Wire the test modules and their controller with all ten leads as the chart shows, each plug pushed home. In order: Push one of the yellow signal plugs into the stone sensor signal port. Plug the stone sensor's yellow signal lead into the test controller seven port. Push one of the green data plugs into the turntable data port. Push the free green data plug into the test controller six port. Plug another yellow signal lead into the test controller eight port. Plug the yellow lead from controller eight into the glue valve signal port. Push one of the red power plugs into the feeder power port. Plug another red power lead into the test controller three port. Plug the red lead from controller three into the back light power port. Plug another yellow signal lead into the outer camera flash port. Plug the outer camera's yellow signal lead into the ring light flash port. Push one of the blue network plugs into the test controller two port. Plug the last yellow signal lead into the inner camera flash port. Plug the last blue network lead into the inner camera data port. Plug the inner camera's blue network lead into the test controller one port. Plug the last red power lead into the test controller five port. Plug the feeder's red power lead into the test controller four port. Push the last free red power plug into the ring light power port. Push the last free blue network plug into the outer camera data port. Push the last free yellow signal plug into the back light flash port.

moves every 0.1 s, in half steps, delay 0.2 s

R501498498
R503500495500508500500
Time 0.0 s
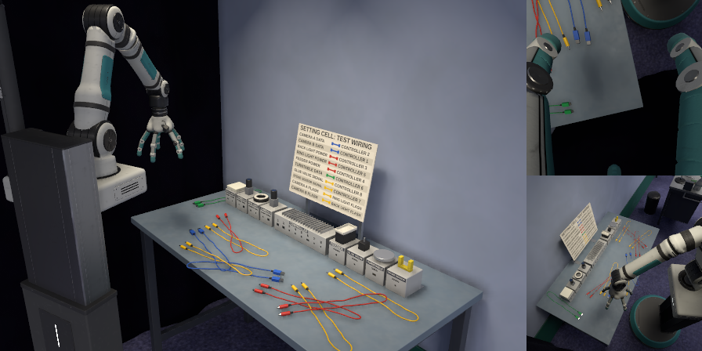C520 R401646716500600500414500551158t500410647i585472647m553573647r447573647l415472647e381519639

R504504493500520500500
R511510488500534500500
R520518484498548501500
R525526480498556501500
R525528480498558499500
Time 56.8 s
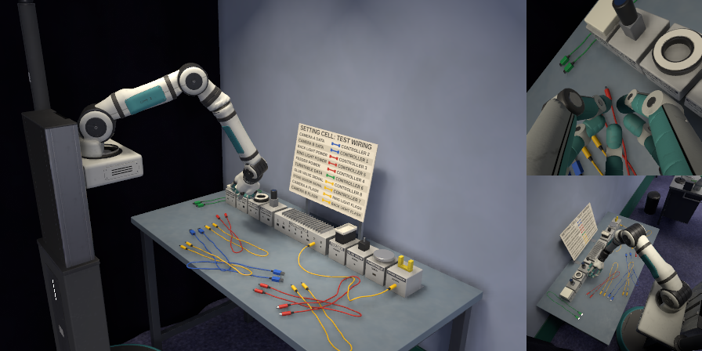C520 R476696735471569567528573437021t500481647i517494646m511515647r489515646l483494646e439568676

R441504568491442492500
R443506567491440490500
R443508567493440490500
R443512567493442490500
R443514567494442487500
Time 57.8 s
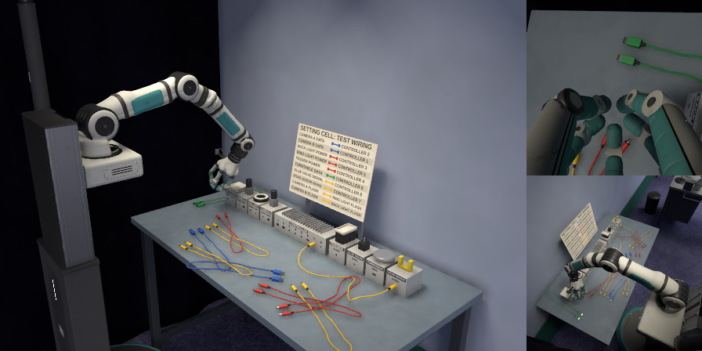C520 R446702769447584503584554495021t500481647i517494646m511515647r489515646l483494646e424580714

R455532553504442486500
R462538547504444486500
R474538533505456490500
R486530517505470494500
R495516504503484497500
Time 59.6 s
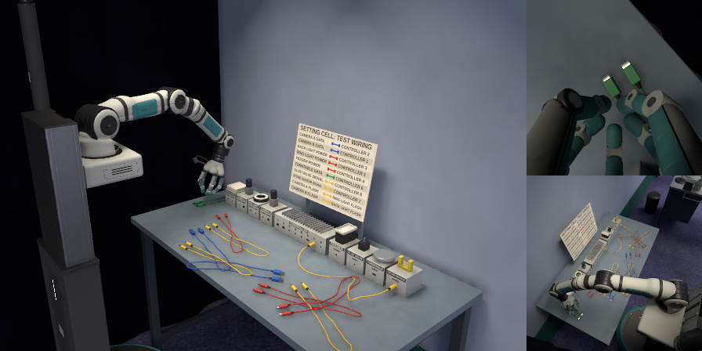C520 R434715785466591478577541549021t500481647i517494646m511515647r489515646l483494646e410597730

R484548488500498500500
R484546488
R489536491
R494524493
R497512497
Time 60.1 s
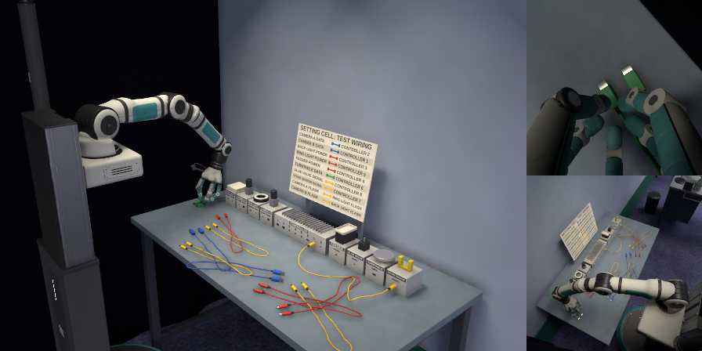C520 R431725783466591478576541550024t500480647i519493646m512516647r488516646l481494646e409603731

R499506496
hold
Rr500502501
R497502497t500502500i499501500m500501501r500501501l501500500
Rt500505500i496502500m497498501r502498501l505501500
Ri492503500m496495501r504495501l508502500
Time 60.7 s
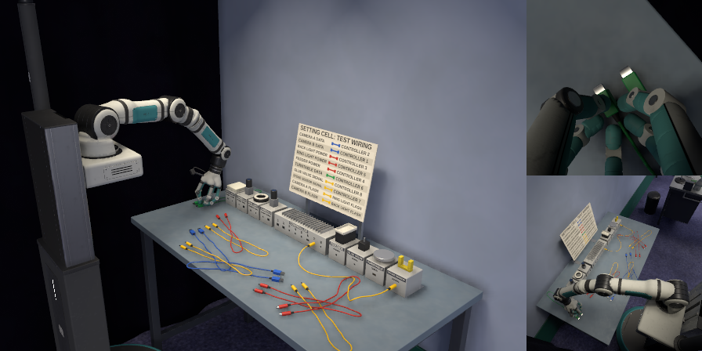C520 R431728783466591478577541550022t500480647i519493646m512515646r488515646l481494646e409606731

Rt500505500i495501500m498498501r502498501l505501500
Rt500505500i495502500m497497501r503497501l505502500
Ri499500499m498499500r501500500l502501499
Rt500506497i493502497m495494497r505495497l508503496
Rt500508495i489503494m493492494r507492494l512503494
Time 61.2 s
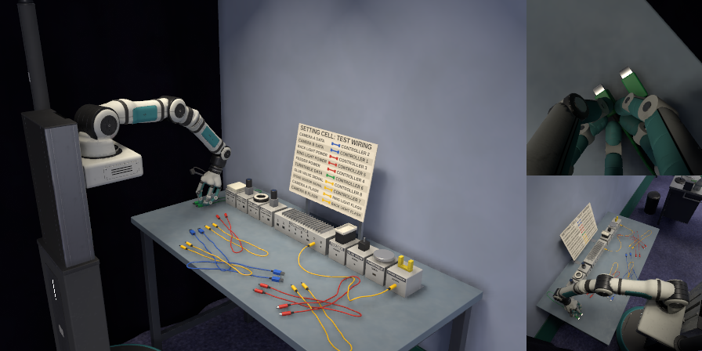C520 R431728783466591478576541550013t500485648i514496647m509511647r491511647l486496648e409606731

R499504496i490503496r507492495
R499504496t500506497i491503496
Rm495494496
R496506495
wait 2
R496504495
R496502495
R496496495
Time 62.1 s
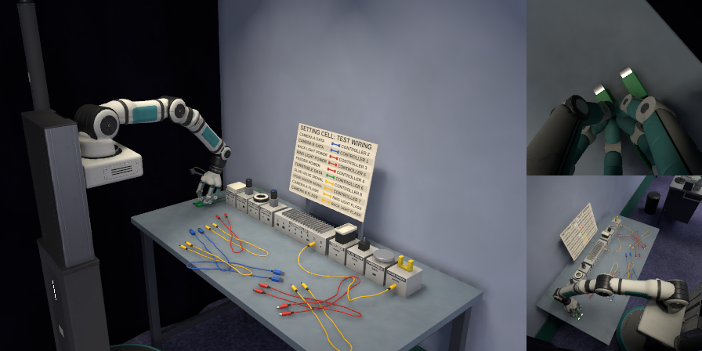C520 R431728783466591478576541550005t500489646i512496647m507507646r493507646l487495647e409606731

R498488494
R499476496i491503495m495494496r506495496l510504495
R499460498t500505497i490503494m494493495r506493495l510504494
R499448498i489504493m493492494r507492494l511504493
R499438498t500506497i488504493m492491493r508491493l512504493
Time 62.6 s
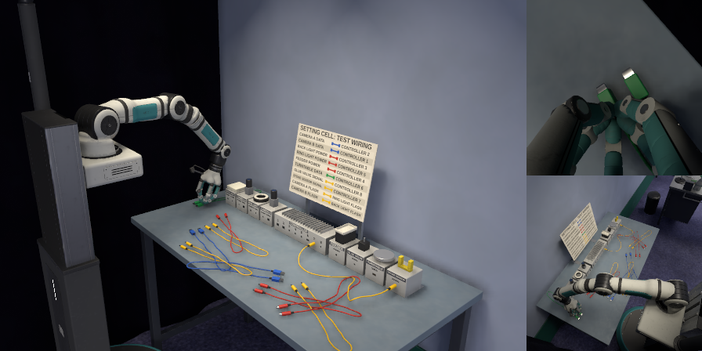C520 R431725783466591478576541550005t500490645i511496646m507508646r493508646l489496647e409603731

R499430496t500507496i487504492m492490492r508490492l513505492
R499418496m491489492r509490492
R499416498
R501444498
hold
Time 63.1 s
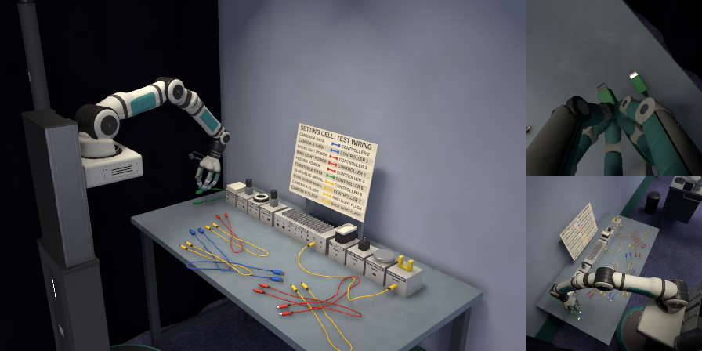C520 R430707783466592478577540550004t500491645i510497646m507508646r493508646l490496646e408587730

hold
hold
hold
R499526496
R499556496
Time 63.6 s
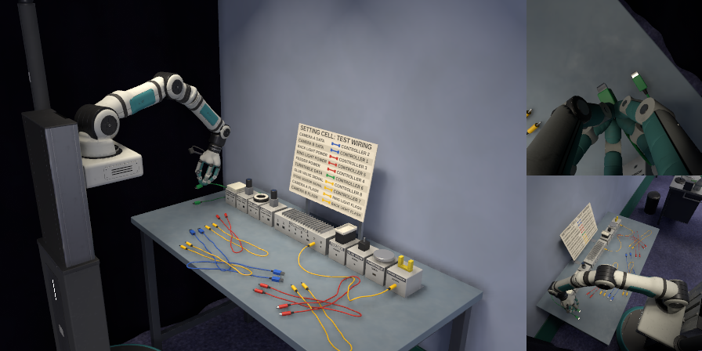C520 R431702783466591478576541550004t500491645i510497646m507508646r493508646l490496646e408582729

R499572496
R499570498
R499570498
R499566498
R499548496
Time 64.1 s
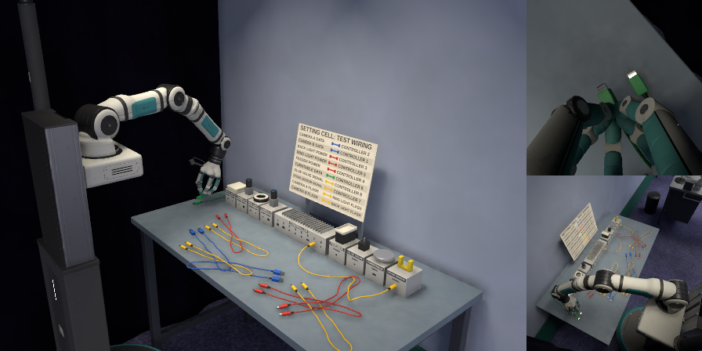C520 R431718783466591477576541550004t500491645i510497646m507508646r493508646l490496646e409594730

R499528496m492490492
R499510498t500503498i492503495m495494495r506494495l508503495
Rt500496500i501500498m500501498r501501498l499500498
Rt500492501i507498500m503506500r497506500l493498500
Rt500492502i507498501m503506501r496507501
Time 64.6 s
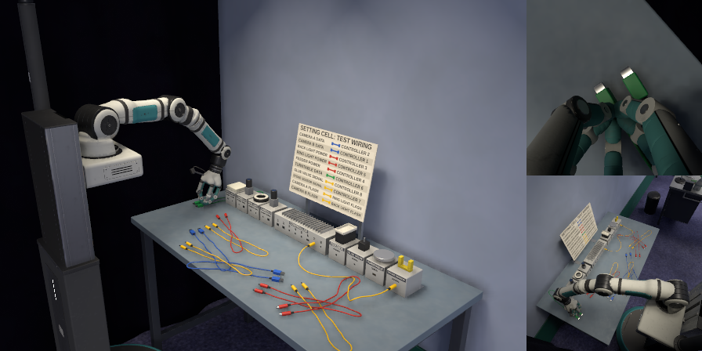C520 R431727783466591478576541550005t500490645i510497646m507508646r493508646l490496646e409605731

Rm503505501l495499501
R499494498r498503501
R499478498
R501460498
R506454500
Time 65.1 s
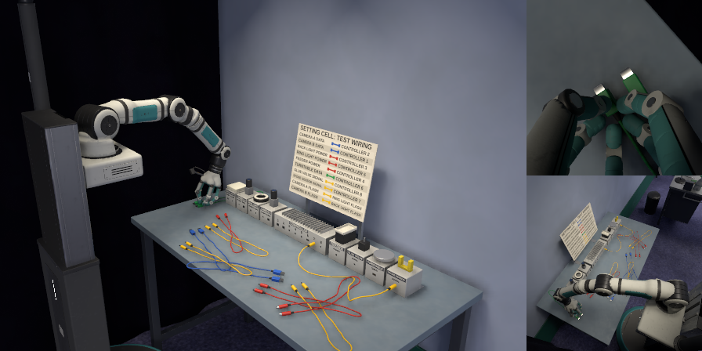C520 R430727783466591478576541550021t500481647i517494646m510514646r489515647l483495646e409605731

R509456503
R512458505
R512462505
R509476502
hold
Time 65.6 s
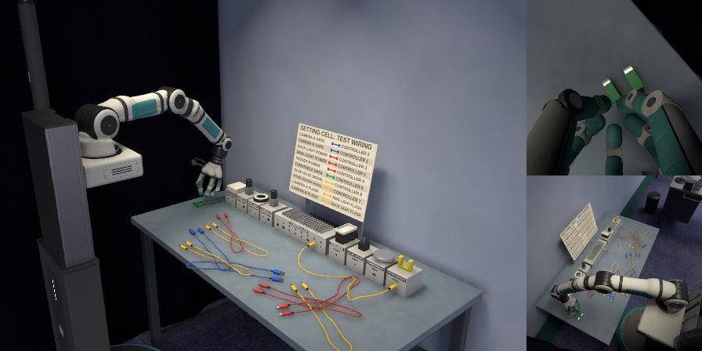C520 R433716784466591478577541550021t500481647i517494646m511515646r489515647l483495646e409597730

R499498496
hold
R495500497
R477514499
R455528503
R443536505
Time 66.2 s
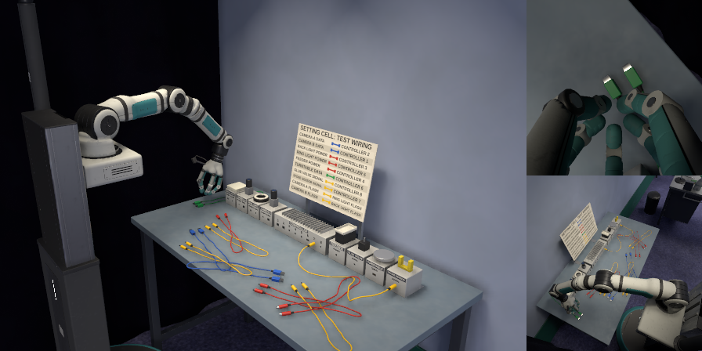C520 R433715785466591478577541550021t500481647i517494646m511515646r489515647l483495646e409596730

R447536503
R466532500
R491524497
R505512490
R508504485
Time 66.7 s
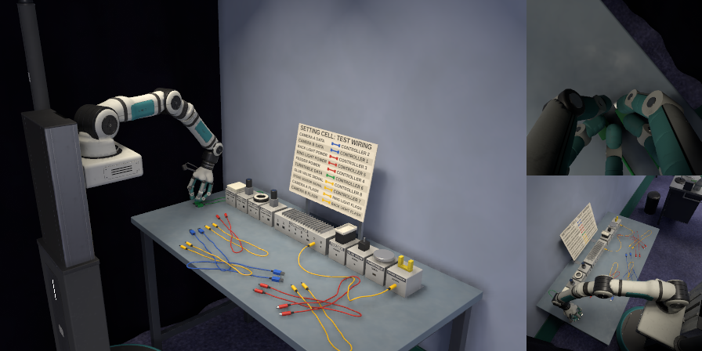C520 R421724786466591478576541550021t500481647i517494646m511515646r489515647l483495646e404599733

R509500483
R509500483m500504502
R509500483
R507496483m501505502
R505486488m501505502
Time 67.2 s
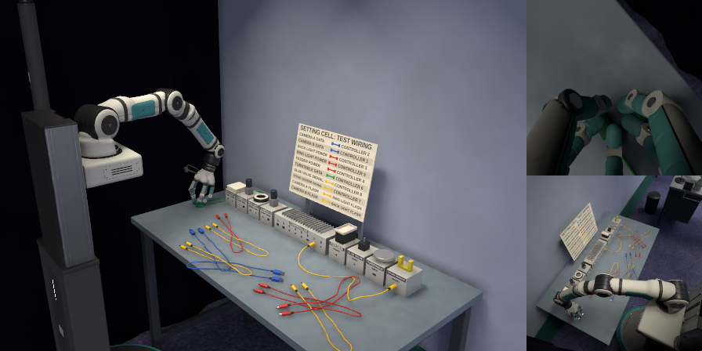C520 R423726783466591478577541550019t500481647i517494646m510513645r489515646l483495646e406599732

R505474494m502504502
R520464498m501500500
R541462496m500498499
R551462495
R549466496
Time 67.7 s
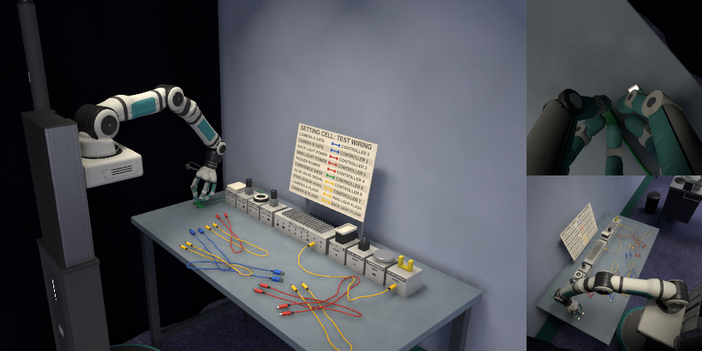C520 R427720781466591478576541550022t500481647i517494646m511517647r489515647l483495646e407595731

R530478497
hold
hold
hold
hold
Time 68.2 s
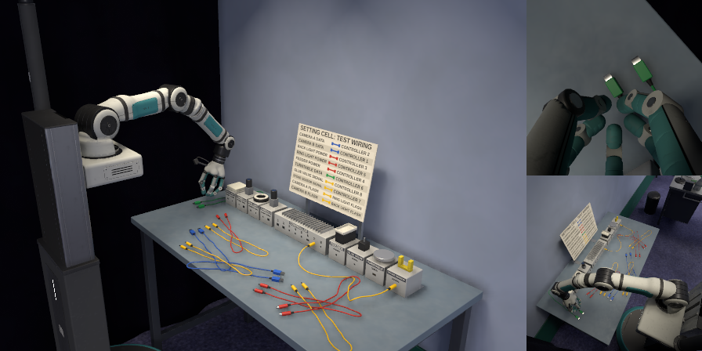C520 R435715781466591478576541550021t500481647i517494646m511516646r489515647l483495646e411594729

R493512475
R484528455
R481534445
R483534449
R488528468
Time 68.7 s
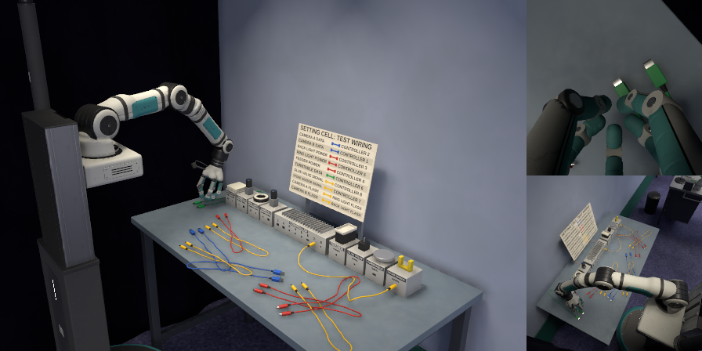C520 R433719775466591478576541550021t500481647i517494646m511516646r489515647l483495646e411592728

R495524489
R495514506
R493504511
R489498512
R489496512
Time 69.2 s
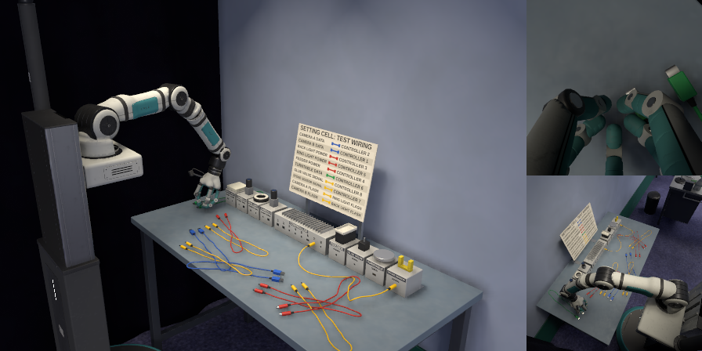C520 R431726771466591478576541550021t500481647i517494646m511515646r489515647l483495646e412594728

R491496511
R492496509
R495486504
R501474504
R510464518
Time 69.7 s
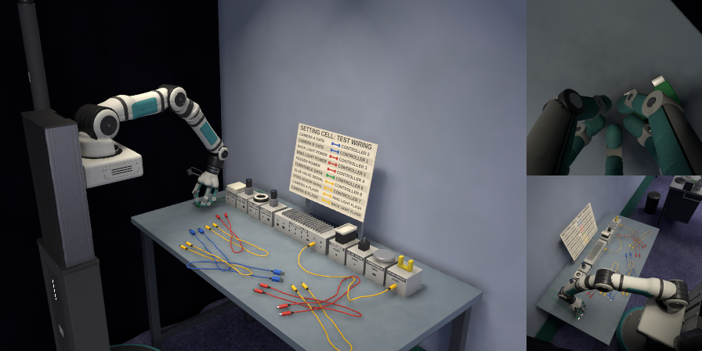C520 R428725775466591478576541550021t500481647i517494646m511515646r489515647l483495646e410595730

R514464533
R518464545
R516466541
R511478524
R504490507
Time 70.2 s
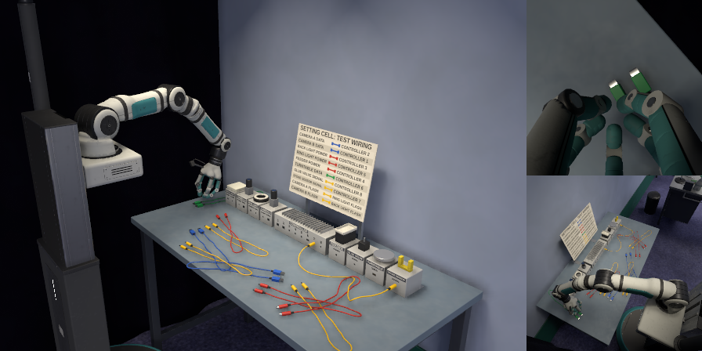C520 R432717783466591478576541550021t500481647i517494646m511515646r489515647l483495646e409594730

hold
hold
R494518493500504500500t500498500i502499500m501501500r499501500l498499500
R491540490500506500500
R490550488500506500500t500499500
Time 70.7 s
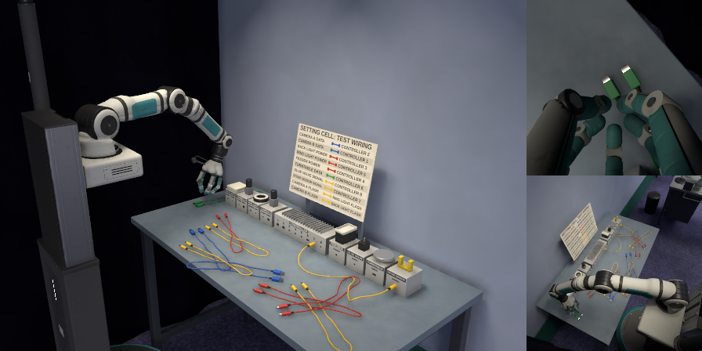C520 R433715785466591478577541550021t500481647i517494647m511515646r489515647l483495646e409596730

R491546490i501500500
R491536490502502499500
R493524492
R497512497
R499506496
